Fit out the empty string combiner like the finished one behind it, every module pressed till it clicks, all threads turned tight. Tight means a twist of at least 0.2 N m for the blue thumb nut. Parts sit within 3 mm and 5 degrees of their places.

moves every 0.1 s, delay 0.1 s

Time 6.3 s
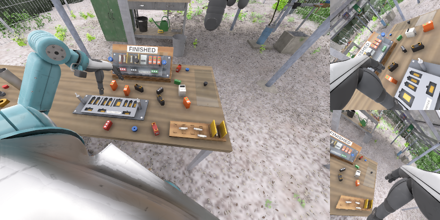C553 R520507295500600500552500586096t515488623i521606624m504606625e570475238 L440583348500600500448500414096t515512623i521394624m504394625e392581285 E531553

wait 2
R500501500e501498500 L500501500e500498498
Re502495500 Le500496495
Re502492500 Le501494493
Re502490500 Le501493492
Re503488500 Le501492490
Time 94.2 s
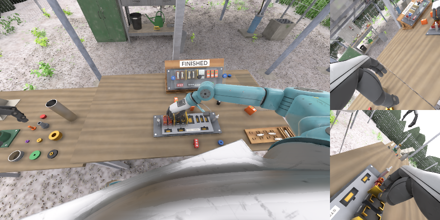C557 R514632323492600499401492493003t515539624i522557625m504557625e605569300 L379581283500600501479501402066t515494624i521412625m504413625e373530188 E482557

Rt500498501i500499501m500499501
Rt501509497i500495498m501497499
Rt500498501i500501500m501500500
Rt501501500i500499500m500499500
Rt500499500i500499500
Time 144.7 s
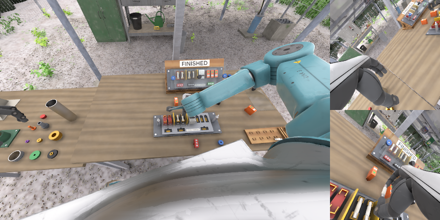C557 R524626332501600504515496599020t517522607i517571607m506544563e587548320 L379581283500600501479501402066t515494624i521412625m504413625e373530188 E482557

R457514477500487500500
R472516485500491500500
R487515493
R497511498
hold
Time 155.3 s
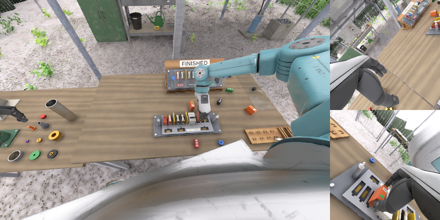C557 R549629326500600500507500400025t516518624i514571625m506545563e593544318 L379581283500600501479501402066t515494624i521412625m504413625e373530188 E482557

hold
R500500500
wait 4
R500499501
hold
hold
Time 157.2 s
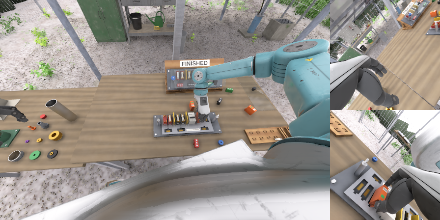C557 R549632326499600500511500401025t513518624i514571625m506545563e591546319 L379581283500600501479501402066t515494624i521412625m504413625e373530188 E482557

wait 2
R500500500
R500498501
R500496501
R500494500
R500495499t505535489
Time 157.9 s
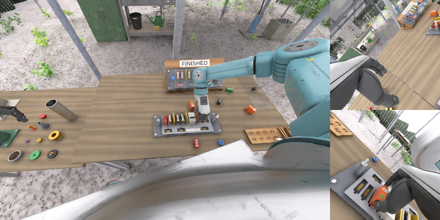C557 R549631326499600500511500401025t513518624i514571625m506545563e592545318 L379581283500600501479501402066t515494624i521412625m504413625e373530188 E482557

R500497500
hold
hold
hold
R500500500500501499500
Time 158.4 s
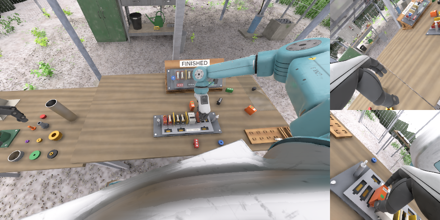C557 R549630326499600500511500401025t514518624i514571625m506545563e592545318 L379581283500600501479501402066t515494624i521412625m504413625e373529188 E482557

R500501500499503498500
R500503500
R500505500
R500506500
R500506500
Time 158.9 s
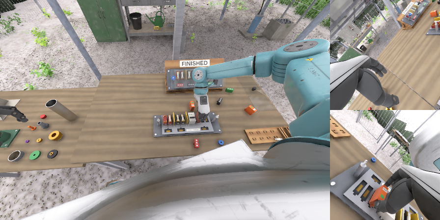C557 R549632326501600499508499400025t514518624i514571625m506545563e591546318 L379581283500600501479501402066t515494624i521412625m504413625e373529188 E482557

R500504500
hold
hold
R500504500t506550479i509453475
R500507500t508556472i511448468
R501509499t508558469i512446465
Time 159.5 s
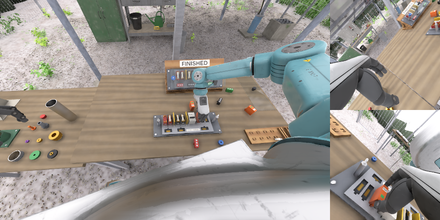C557 R549633326501600499508499400024t514518624i514571625m506545563e591547319 L379581283500600501479501402066t515494624i521412625m504413625e373530188 E482557

R501511499t508557470i512444464
R501513498t508554471e494503502
R502514496e495504501
hold
Ri512441467
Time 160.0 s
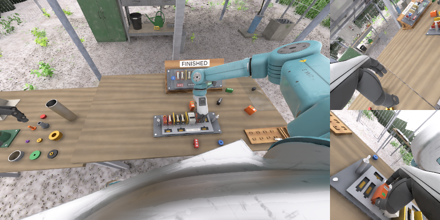C557 R549635327501600500508500400022t514523623i514575624m506545563e590547319 L379581283500600501479501402066t515494624i521412625m504413625e373530188 E482557

hold
R501511495
R501510495t506542482i509452479
R501505495t501515497i502482497
R501501495t500499500i500501500
R501500497i500503500
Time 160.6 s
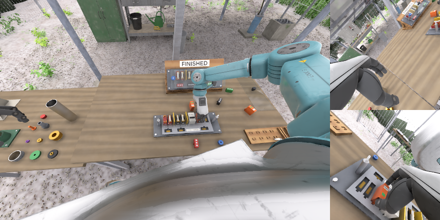C557 R549635327501600499508499400023t514521623i514574624m506545563e590547319 L379581283500600501479501402066t515494624i521412625m504413625e373530188 E482557

R501500498t500502499i500504500
R500495498t500501499i500504500
R500487499t500497500i500506501m500500502
R498474506t501489501i500511501m500499506
R496466516t501485501i500511501m500498507
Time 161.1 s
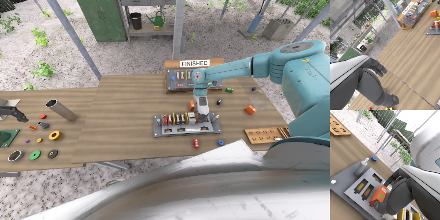C557 R549632326501600499508499400031t514516623i514580624m506545563e591546319 L379581283500600501479501402066t515494624i521412625m504413625e373530188 E482557

R490473534501499500500t501491500i501506500m500499507e483488509
R486487547t501498500i501501500m500500505e467497514
R486504545500499501500i500498500e461508514
R490515534500499501500i500499500m500501502
R495518519i500499500
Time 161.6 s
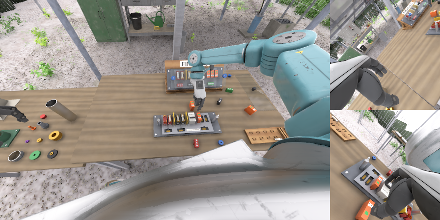C557 R544622343500600499509499400046t515505624i515589625m506543573e580543323 L379581283500600501479501402066t515494624i521412625m504413625e373529187 E482557

R498516509
R499510503
hold
hold
hold
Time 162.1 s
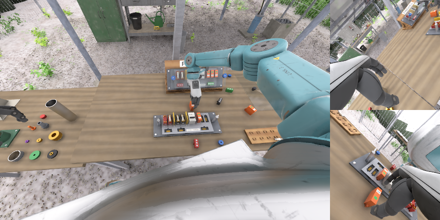C557 R542629348500600499510499400045t516505624i515588625m506544574e573548324 L379581283500600501479501402066t515494624i521412625m504413625e373529188 E482557

R502507500t499503500i500497500
R502513500501500500500t499509500i500491500
R501516500t500512500i500488500
R500515500t500512500i500488500
R500511500t500510500i500488500
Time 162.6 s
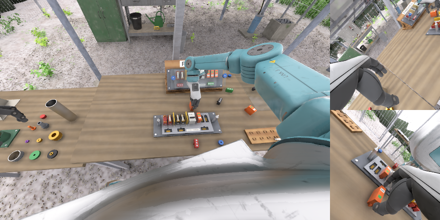C557 R543634349500600500510500400031t515515624i515578625m506544574e572551324 L379581283500600501479501402066t515494624i521412625m504413625e373529188 E482557

R500506500t500509500i500495500
R500503500t501508499i502489498m500500499
Rt502521495i503476493m500500497
Rt503532490i505466488
Rm500500497
R501500500t503534489i504465487m500500497
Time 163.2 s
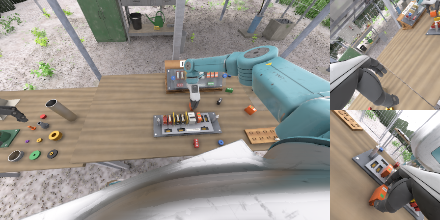C557 R543636349500600500510500400024t515519624i516573625m506544571e571553324 L379581283500600501479501402066t515494624i521412625m504413625e373530188 E482557

R501494500t504534489m500500497
R501485499m500500497
R501470497e514478501
R504458493m500500497e522471499
R511454481e536469493
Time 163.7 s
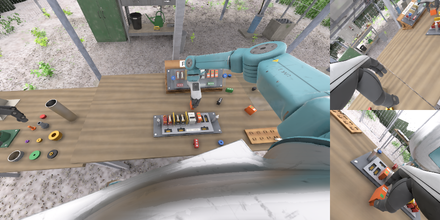C557 R543629348500600500510500400024t516519624i514573625m506544567e574548324 L379581283500600501479501402066t515494624i521412625m504413625e373529188 E482557

R519460467499501500500m500500497e546472486
R525485457499502500500
R526511455
R519531466499501500500m500501499
R510536483
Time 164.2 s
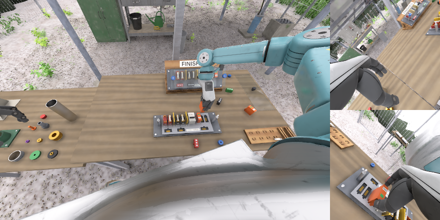C557 R553617331500600501508501400024t516519624i514573625m506544564e596539317 L379581283500600501479501402066t515494624i521412625m504413625e373530188 E482557

R503530494
R500518498e494506503
R500508500
hold
hold
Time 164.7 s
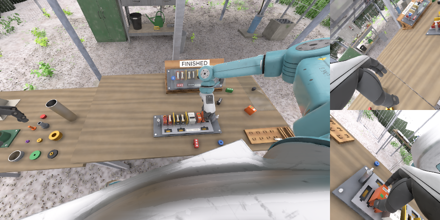C557 R555630326500600500508500400024t516519624i514573625m506545563e596544316 L379581283500600501479501402066t515494624i521412625m504413625e373530188 E482557

R500500500
hold
R500500500500499500500
R500501501501498500500
R500503501
R500505500
R500506500
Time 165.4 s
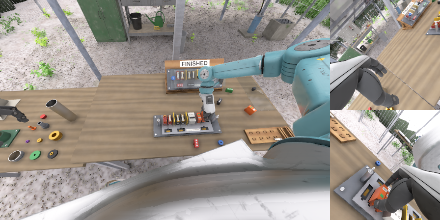C557 R555631327500600501509501400024t516519624i514573625m506545563e596544316 L379581283500600501479501402066t515494624i521412625m504413625e373530188 E482557

R500506500t502534488
hold
hold
hold
R500504500t504548479i509453476
R500507500t506554472i511447469
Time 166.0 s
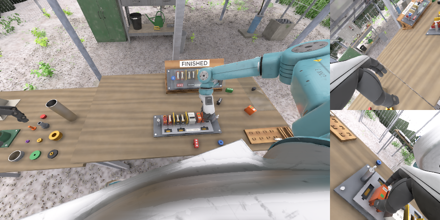C557 R555633327500600501509501400024t515520624i514573625m506545563e595545317 L379581283500600501479501402066t515494624i521412625m504413625e373530188 E482557

R500509500t507556470i511445467
R501512500i511444466
R501514498t507552473
R502515497t508550472
hold
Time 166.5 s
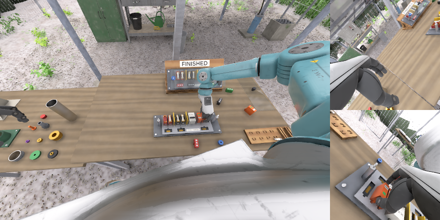C557 R555634328499600502509502400020t515526622i514579624m506545563e595546317 L379581283500600501479501402066t515494624i521412625m504413625e373530188 E482557

hold
Ri511440469
hold
Rt505540482i508451481
R502505496t501515496i502482497
R502501496t500499500i500501500
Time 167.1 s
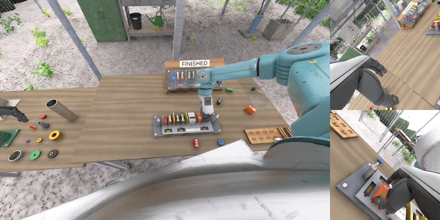C557 R555635328500600501509501400021t515525623i514578623m506545563e594547317 L379581283500600501479501402066t515494624i521412625m504413625e373530188 E482557

R501500497i500503500
R501499498t500501499i500504500
R500494498t501501499i501503500
R502487498500502500500t501497500i501505501m500500502
R509477496500514500500t500493501m500499505e521486489
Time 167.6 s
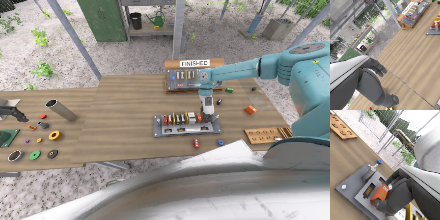C557 R555634327500600501509501400028t515520623i514580624m506545563e595546316 L379581283500600501479501402066t515494624i521412625m504413625e373530188 E482557

R518472494499528500500t500492501i500501501m500498507e535484478
R526477492499539500500t500495501i500498501m500499507e545489465
R531485490500545500500t500499501i500497501m500500506e549493454
R534491489500548500500e546495449
R534495489500548500500
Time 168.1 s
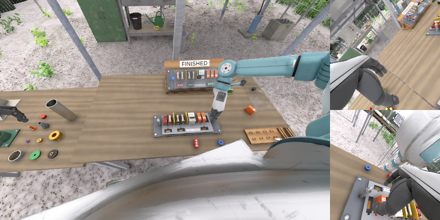C557 R565623323501600501458501409035t515512624i515582625m506543572e614540302 L379581283500600501479501402066t515494624i521412625m504413625e373530188 E482557

R533497489499548501500m500500501
R533498489500548501500
R534500489500548500500
R534500489500548500500e516498437
R533500489500548500500e510499436
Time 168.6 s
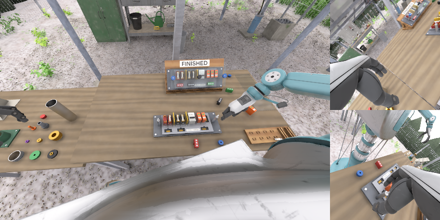C557 R583621318500600500403500476034t515513625i515581626m506543574e631539271 L379581283500600501479501402066t515494624i521412625m504413625e373530188 E482557

R533500489500548500500
R533500489500548500500
R534501489500548500500
R533501489500548500500
R532500490500545500500
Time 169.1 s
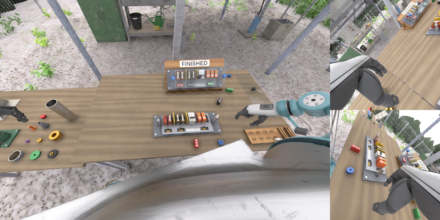C557 R601621312500600500420500560034t515513625i515581626m506543574e633535241 L379581283500600501479501402066t515494624i521412625m504413625e373530188 E482557

R523499493500533500500
R513500496500520500500
R509500498500513500500e498483508
R507500498500511500500e498485508
R507500497500511501500e499496497
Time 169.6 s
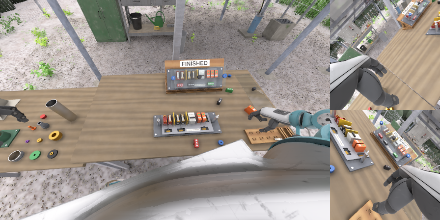C557 R612620308500600499463501593034t515513625i515581626m506543574e631521238 L379581283500600501479501402066t515494624i521412625m504413625e373530188 E482557

R507500497500512501500e499511481
R510500497500513500500e497522471
R511500497500514499500e495525469
R517501494500525500500e490534461
R527501491500539500500e486539459
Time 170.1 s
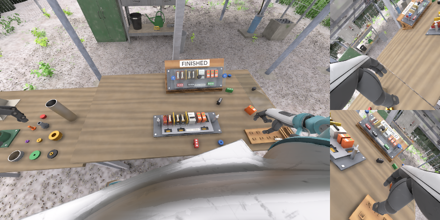C557 R616620307500600500484500599034t515513625i515581626m506543574e630527229 L379581283500600501479501402066t515494624i521412625m504413625e373530188 E482557

R532501489500547500500e487533470
R534501489500549500500e493520488
R534503490500549499500e502506505
R534505490500549499500e510494521
R534509490500549499500e514492530
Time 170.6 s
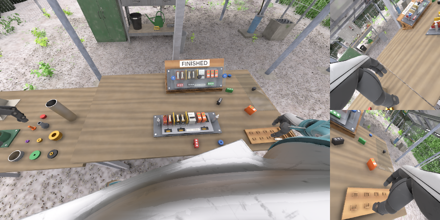C557 R632621302499600500560501580034t515513625i515581626m506543574e626540217 L379581283500600501479501402066t515494624i521412625m504413625e373530188 E482557

R533514490500548499500
R528520491499542500500
R522524493499534500500
R514523496499522499500
R506518498500512499500
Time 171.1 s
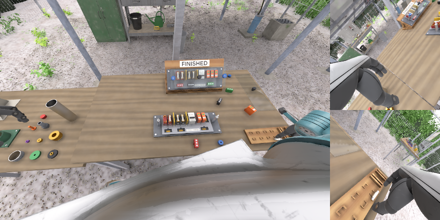C557 R648630297499600500599501513034t515513625i515581626m506543574e631544231 L379581283500600501479501402066t515494624i521412625m504413625e373530188 E482557

R502510499
R500504500500501500500
hold
hold
R501502501499499500500t500502500i500498500
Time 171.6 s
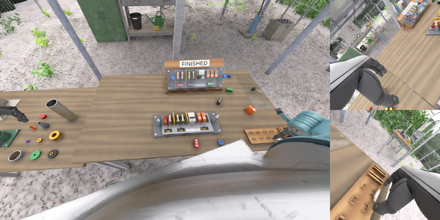C557 R650635296500600500600500502034t515513625i515581626m506543574e631547235 L379581283500600501479501402066t515494624i521412625m504413625e373530188 E482557

R501504501499498500500t500504500i500495500
R500506501500498501500t500504500
R500507500t500502500
R500507500500499500500t500507499i500493499m500500498
R500507500t500501500i500498500m500500501
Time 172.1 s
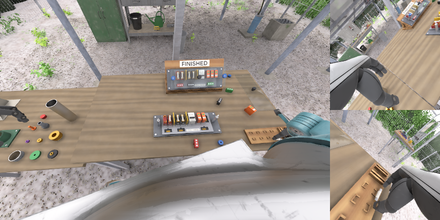C557 R650637297499600500600501504028t515516625i515576626m506543574e631548236 L379581283500600501479501402066t515494624i521412625m504413625e373530188 E482557

R500506500i500501500m500500501
R500504500t500498500
hold
hold
Rt500503500i500497500
Rt500505500i500495500
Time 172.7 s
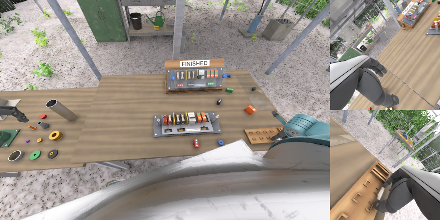C557 R650640297500600500600500505026t515518624i515575625m506543574e632549237 L379581283500600501479501402066t515494624i521412625m504413625e373530188 E482557

Rt500505500i500495500
Rt500505500i500496500
Rt500502500
Rt501506499i501493499m500500497
Rt501507498i501492498
Rt501509498i501490498m500500497
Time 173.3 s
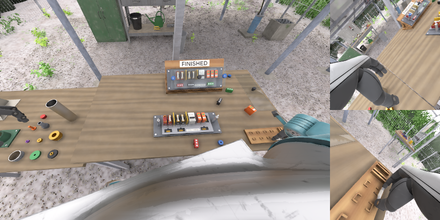C557 R650640297500600500600500505020t515522624i515571626m506544573e632549237 L379581283500600501479501402066t515494624i521412625m504413625e373530188 E482557

Rm500500497
Rt500509499m500500497
Rm500500497
hold
R500495500m500500497
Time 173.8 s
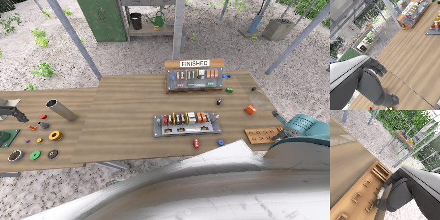C557 R650640297500600500600500505020t515522624i515570625m506544568e632549237 L379581283500600501479501402066t515494624i521412625m504413625e373530188 E482557

R499487500
R495474503500498500500m500500497
R488465508500495500500e499491490
R473466519500490500500m500501498
R458473529500486500500
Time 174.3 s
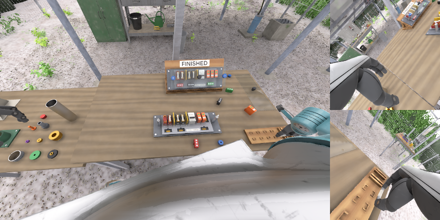C557 R646628299500600500600500510020t515522624i515570625m506544564e631545234 L379581283500600501479501402066t515494624i521412625m504413625e373529188 E482557

R450483535500483500500
R447492536500482500500
R447497537500482500500e505491553
R446499537500482500500e501488561
R445501537500482501500e495492562
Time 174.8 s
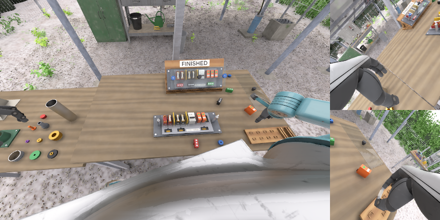C557 R619621318501600500592500540020t515522625i515570625m506545563e634542250 L379581283500600501479501402066t515494624i521412625m504413625e373530188 E482557

R445501536500482501500e490497559
R444500534500482501500
R443500531500481500500
R441499526500481500500
R439500520500482500500
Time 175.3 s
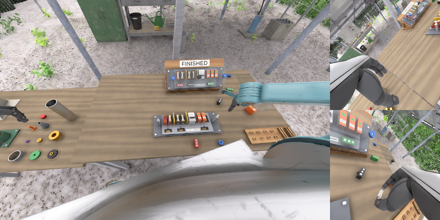C557 R589622335500600500573500569020t515522625i515570625m506545563e627540282 L379581283500600501479501402066t515494624i521412625m504413625e373530188 E482557

R437500512500482501500
R435500504500482501500
R435499495500482501500e466504538
R436500489500481500500e462505536
R437500486500481500500e459504534
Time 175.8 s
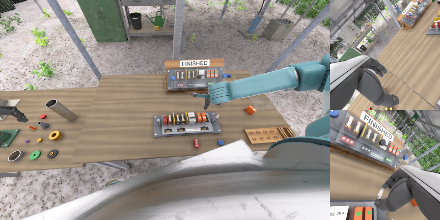C557 R555622338500600500546500589020t515522625i515570625m506545563e611542305 L379581283500600501479501402066t515494624i521412625m504413625e373530188 E482557

R437500484500482501500e454506531
R437500483500482501500
R437500482500482500500
R438503482500482500500e447510519
R440506483500482501500e446508514
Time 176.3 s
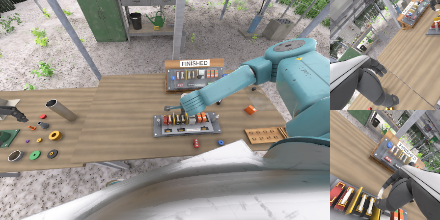C557 R522622329501600500514500599020t515522625i515570625m506545563e586546321 L379581283500600501479501402066t515494624i521412625m504413625e373530188 E482557

R449511486500485501500
R461516489500489501500
R478516494500493501500
R492513498
R500507500
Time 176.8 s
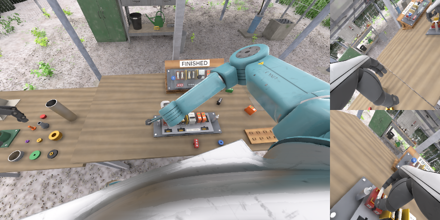C557 R501628323500600500493500600020t515522625i515570625m506545563e565552325 L379581283500600501479501402066t515494624i521412625m504413625e373530188 E482557

R501503500500500500500
hold
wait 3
R500501501499501500500
R500503501
R500505500
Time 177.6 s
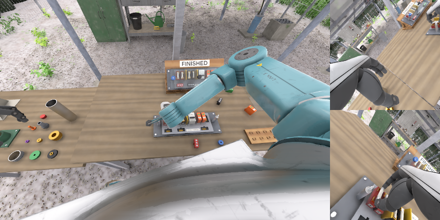C557 R501630323500600500494500600020t515522624i515570625m506545563e565554324 L379581283500600501479501402066t515494624i521412625m504413625e373530188 E482557

R500506500
R500506500
R500505500
hold
hold
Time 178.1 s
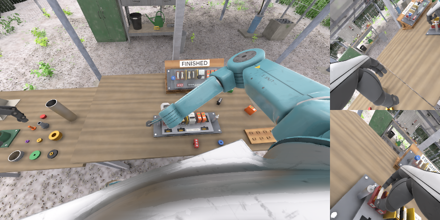C557 R501633323500600499494501600020t515522624i515570625m506545563e565555324 L379581283500600501479501402066t515494624i521412625m504413625e373530188 E482557

R500500500
hold
hold
hold
hold
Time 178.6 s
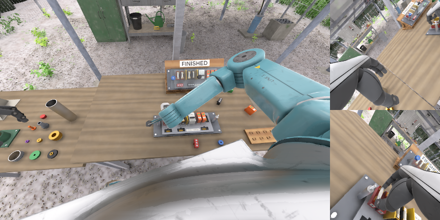C557 R501632323500600499494501600020t515522624i515570625m506545563e565555324 L379581283500600501479501402066t515494624i521412625m504413625e373530188 E482557

hold
R501501500t501505499i501495499
Rt500501500i500499500
Rt500499500i500501500
R500501500t500499500i500501500
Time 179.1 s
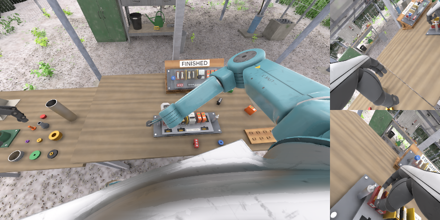C557 R501632323500600499494501600021t515521625i515571626m506545563e565555324 L379581283500600501479501402066t515494624i521412625m504413625e373530188 E482557

Rt500498500i500502500
Rt500497500i500503500
R500498500t500495500i500504500
R500496500t500495500
R500493500t500498500m500499503
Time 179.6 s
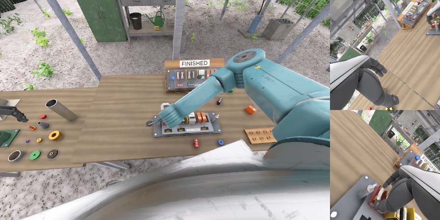C557 R501632323500600499494501600027t515518625i515575626m506545563e565555324 L379581283500600501479501402066t515494624i521412625m504413625e373530188 E482557

R500493500t500501500m500500506
R500495500m500500506
Rm500500506
Rm500499505
hold
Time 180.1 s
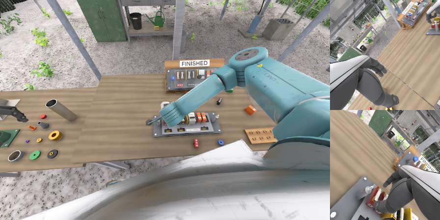C557 R501630323500600499494501600028t515517625i515576626m506544570e566554324 L379581283500600501479501402066t515494624i521412625m504413625e373530188 E482557

R500499500500498500500t500498500i500503500m500500502
R504496496500490500500t500492500i500508500
R509493492500479500500t500491500i500509500
R516493488500466500500e538478497
R521494484499456500500e553478490
